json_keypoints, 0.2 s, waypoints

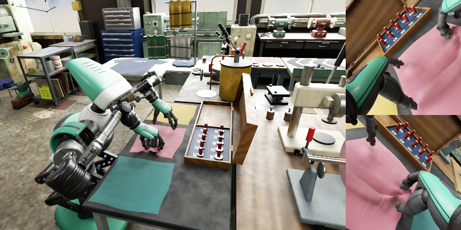R 449 -118 18, 1 0 -100, 100 9 1, 39, tips 15 23 124, 23 75 125, 6 79 125, -10 40 64, -21 39 59. L 470 63 28, 0 -1 -100, -97 26 -1, 96, tips 15 12 123, 24 -105 125, 6 -105 126, -10 -40 66, -21 -39 60. Base. Camera 691 -884 606, -16 87 -47, 99 16 -3
{"right": {"points": [448.5, -118.9, 137.5, 420.1, -120.9, 17.2, 478.8, -115.8, 17.8], "thumb": [15.2, 23.0, 123.6], "index": [23.2, 75.2, 125.1], "middle": [6.0, 78.7, 124.5], "ring": [-9.9, 40.2, 64.4], "little": [-21.2, 38.7, 58.7]}, "left": {"points": [469.4, 64.7, 148.0, 413.8, 78.3, 27.6, 525.9, 48.6, 28.4], "thumb": [15.2, 11.6, 123.1], "index": [23.7, -105.1, 124.5], "middle": [6.2, -104.8, 125.6], "ring": [-9.9, -39.8, 65.6], "little": [-21.3, -38.9, 59.6]}, "base": [0.0, 0.0, 0.000]}

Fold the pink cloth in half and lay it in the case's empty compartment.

{"right": {"points": [450.7, -118.9, 136.9, 419.9, -121.1, 16.6, 483.5, -115.6, 17.2], "thumb": [15.2, 16.7, 123.9], "index": [24.2, 77.1, 125.1], "middle": [6.0, 77.6, 125.0], "ring": [-9.9, 40.2, 66.2], "little": [-21.1, 39.2, 59.2]}, "left": {"points": [469.5, 64.7, 147.8, 414.0, 78.3, 27.5, 526.0, 48.6, 28.2], "thumb": [15.2, 11.8, 123.6], "index": [23.6, -105.4, 124.6], "middle": [6.1, -105.0, 125.6], "little": [-21.0, -39.1, 59.7]}}
